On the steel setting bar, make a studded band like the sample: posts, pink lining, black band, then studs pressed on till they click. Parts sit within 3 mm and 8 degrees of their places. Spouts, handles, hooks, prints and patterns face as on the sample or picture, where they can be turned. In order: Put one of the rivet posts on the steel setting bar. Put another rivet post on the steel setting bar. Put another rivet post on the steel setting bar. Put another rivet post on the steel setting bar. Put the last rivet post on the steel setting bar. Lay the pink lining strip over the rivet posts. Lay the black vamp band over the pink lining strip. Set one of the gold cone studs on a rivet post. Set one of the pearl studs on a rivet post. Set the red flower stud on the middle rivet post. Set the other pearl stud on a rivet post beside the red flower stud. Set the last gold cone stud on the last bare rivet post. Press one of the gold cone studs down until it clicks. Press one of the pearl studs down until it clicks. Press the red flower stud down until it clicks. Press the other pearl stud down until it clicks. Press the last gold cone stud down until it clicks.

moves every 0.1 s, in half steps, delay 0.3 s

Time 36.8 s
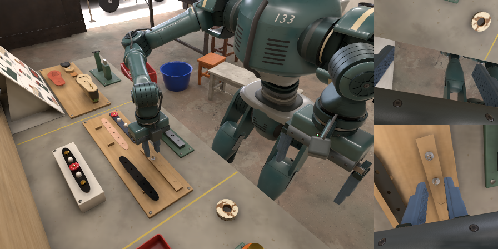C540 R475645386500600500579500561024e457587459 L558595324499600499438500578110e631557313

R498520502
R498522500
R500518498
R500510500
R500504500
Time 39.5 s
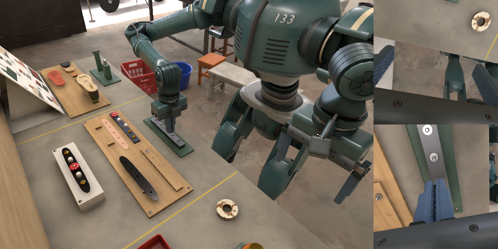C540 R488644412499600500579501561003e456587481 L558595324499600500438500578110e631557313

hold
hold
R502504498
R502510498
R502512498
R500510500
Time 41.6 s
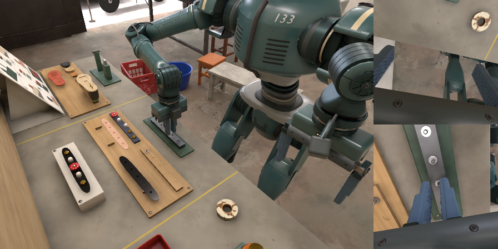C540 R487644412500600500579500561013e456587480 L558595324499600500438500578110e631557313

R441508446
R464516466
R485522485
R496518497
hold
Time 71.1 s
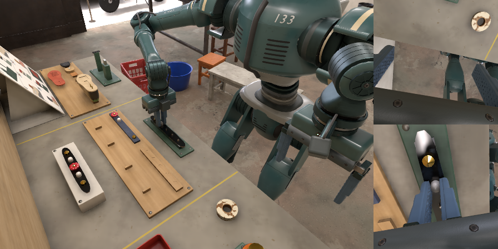C540 R478648426500600500579500561013e458582498 L558595324499600500438500578110e631557313

R500502500500500500508
hold
hold
R500494498
R500482498
R487472504
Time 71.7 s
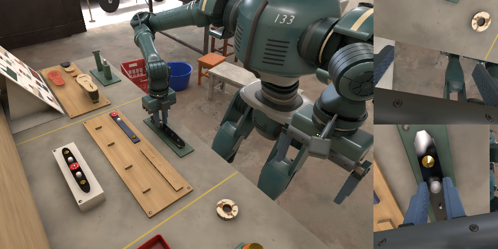C540 R478648426500600500579500561021e458582498 L558595324499600500438500578110e631557313

R463468513
R437474522500500500522
R415488528
R406498533
R404500532
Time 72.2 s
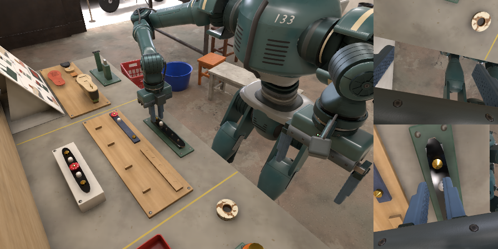C540 R473642428500600500579500561021e458579500 L558595324499600500438500578110e631557313

R404500532
R404500532
R408500531
R419504527
R443510520
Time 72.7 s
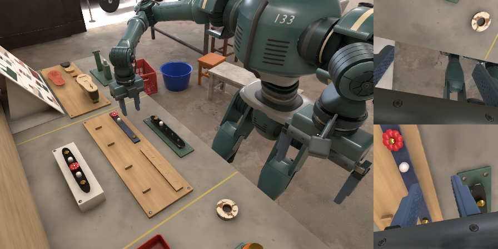C540 R447641436500600500579500561043e461574509 L558595324499600500438500578110e631557313

R471520511
R491520504
hold
R500502500
hold
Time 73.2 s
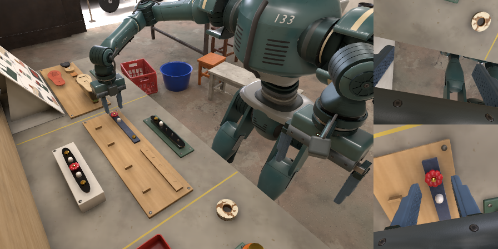C540 R431644442500600500579500561043e461574509 L558595324499600500438500578110e631557313

hold
R498510498500500500493
R496522497
R496524499
R498520500
hold
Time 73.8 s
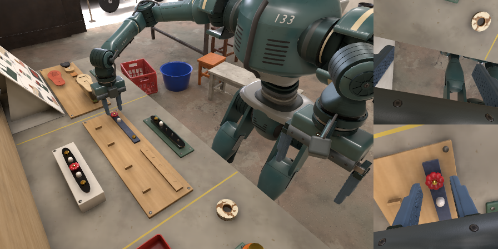C540 R431647441500600500579500561036e461575509 L558595324499600500438500578110e631557313

hold
R500500500500498500464
hold
hold
hold
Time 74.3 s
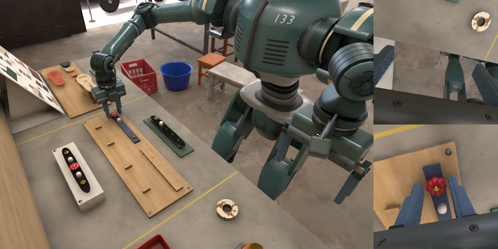C540 R430650441500600500579500562035e461576508 L558595324499600500438500578110e631557313

R500498498
R500488498
R502474498
R518462493e499480506
R536458484
R562472473500502500500
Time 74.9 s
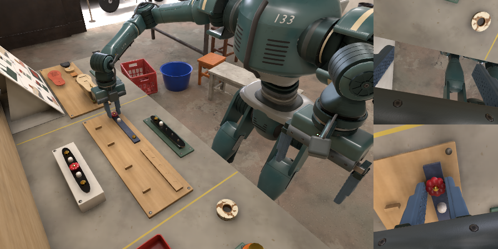C540 R430649441500600500578500562026e461576508 L558595324499600500438500578110e631557313

R584492465
R593502461
R595502459
R595500459
R594500459
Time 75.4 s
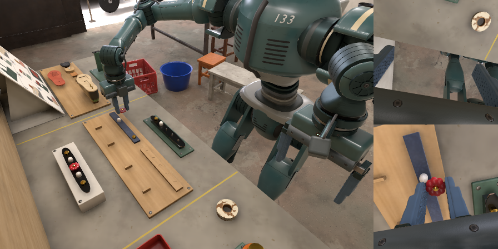C540 R443641436499600500579500561026e460573508 L558595324499600500438500578110e631557313

R594502459
R591502461
R578504466500500500500
R560508475
R537516487
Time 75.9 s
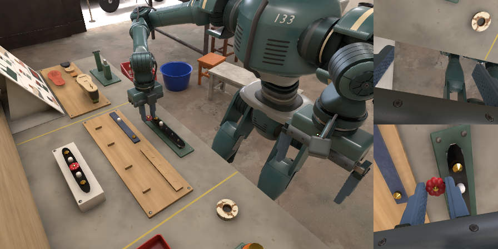C540 R469641425500600500579500561026e458579499 L558595324499600500438500578110e631557313

R515522495e501508486
R505516497
hold
hold
hold
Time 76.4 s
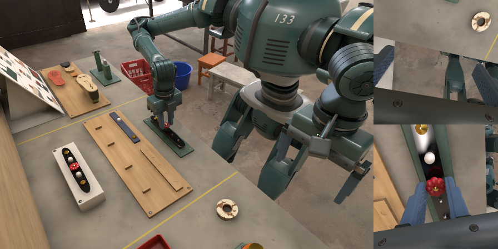C540 R484645419500600500579500561026e456584489 L558595324499600500438500578110e631557313

R498504502
R500510502
R500512500
R500510500
hold
hold
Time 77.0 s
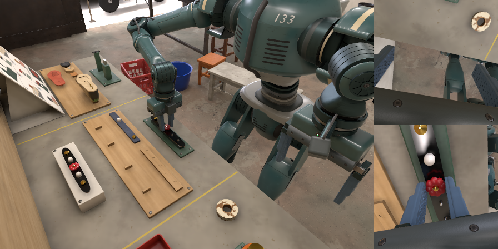C540 R483646419500600500579500561026e457585490 L558595324499600500438500578110e631557313

R500502500502500500510
R500502500502500500509
hold
hold
R500498500
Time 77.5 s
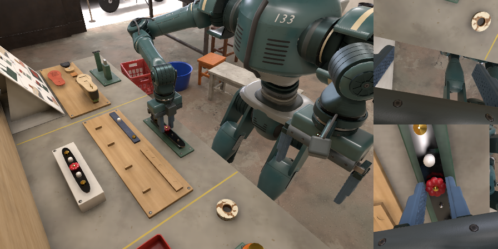C540 R483648419500600500579500561032e457585489 L558595324499600500438500578110e631557313

R500488500
R496476501
R476470508
R448472516498500500494
R424484524
R411494528
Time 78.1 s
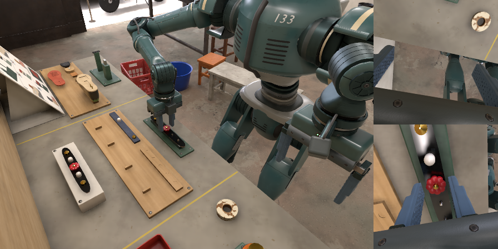C540 R483645419500600500579500561035e456584489 L558595324499600500438500578110e631557313

R404498530
R402500532
R402500532
R404500530
R415502526
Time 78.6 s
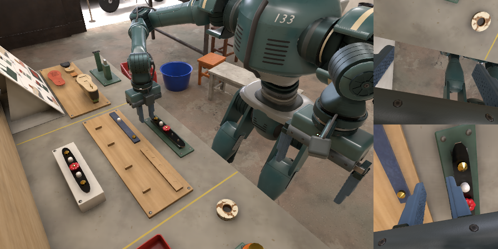C540 R463641425500600500579500561029e458577500 L558595324499600500438500578110e631557313

R431506521
R457516514
R482522507
R496516501
hold
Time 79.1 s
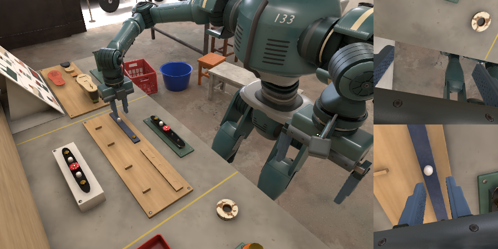C540 R439642433500600500579500561029e459575505 L558595324499600500438500578110e631557313

R500500500
hold
R500502500500500500493
R502512498
R502522498
R502524500
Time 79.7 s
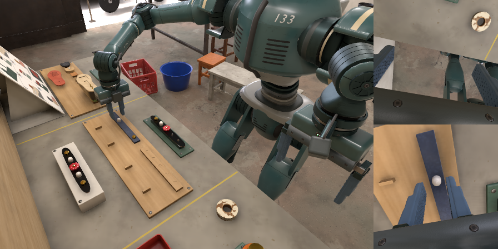C540 R436645434500600500579500561029e459576504 L558595324499600500438500578110e631557313

R500520500
hold
hold
R500500500500500500478
hold
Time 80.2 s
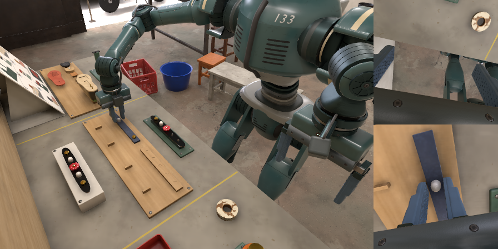C540 R437650434500600500579500561022e459577504 L558595324499600500438500578110e631557313

hold
hold
R500498500
R500488498
R502474498
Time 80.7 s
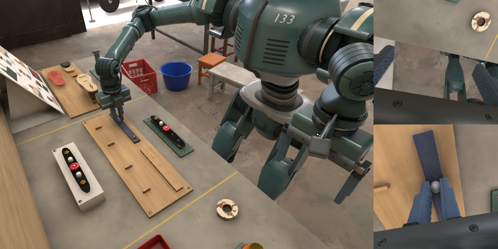C540 R437650434500600500579500561013e459578504 L558595324499600500438500578110e631557313

R518462493
R535456486
R560470473e494490491
R582490465
R593500461
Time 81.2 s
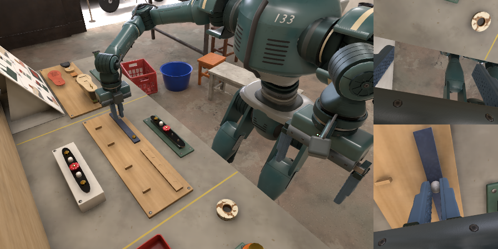C540 R438645433500600500579500561013e459576504 L558595324499600500438500578110e631557313

R597502460
R595502459
R595502461
R593502461500500500500
R589502462
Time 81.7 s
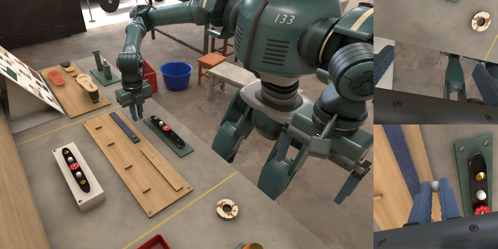C540 R460641424500600500579500561013e457577499 L558595324499600500438500578110e631557313

R576504468
R558510475
R535518486
R515522495
R504516499
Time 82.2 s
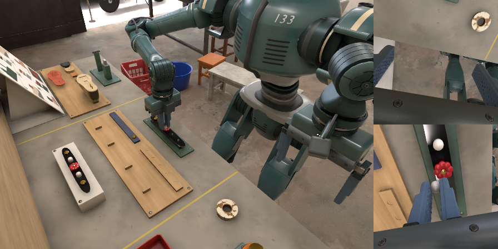C540 R484642414500600500579500561013e455584484 L558595323499600500438500578110e631557313

hold
hold
hold
R500504502
R498510502
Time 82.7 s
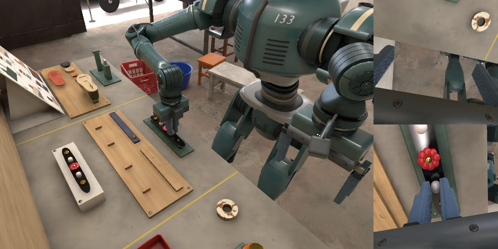C540 R489646412500600500579500561013e456588480 L558595324499600500438500578110e631557313

R498512502
R500510502
hold
R500502500
hold
hold
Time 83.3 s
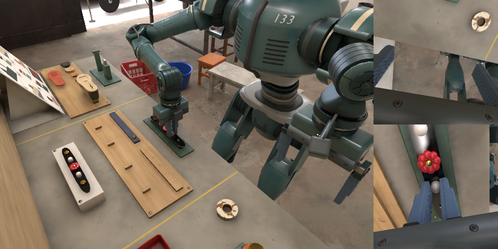C540 R489648412500600500579500561013e457588480 L558595324499600500438500578110e631557313

R500504500502500500510
R500504500502500500508
hold
hold
R500494500
R500484500
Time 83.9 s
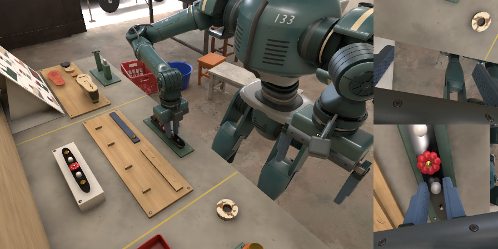C540 R489648412500600501579500561021e457589480 L558595324499600500438500578110e631557313

R490474498e491480504
R470466496
R446472496500500500508
R422486493
R410498493
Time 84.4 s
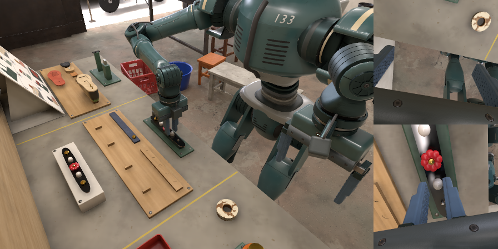C540 R487644412500600500579500561021e456587480 L558595324499600500438500578110e631557313

R406500492
R412502493
R425506496
R448512496
R474518497
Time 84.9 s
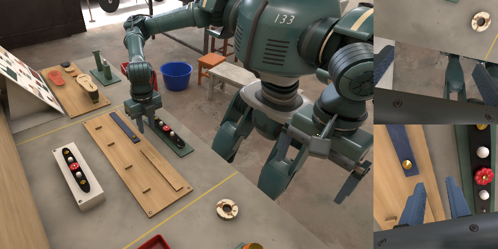C540 R465641410500600501579499561029e454581484 L558595324499600500438500578110e631557313

R492518498
hold
hold
hold
R499512504500500500493
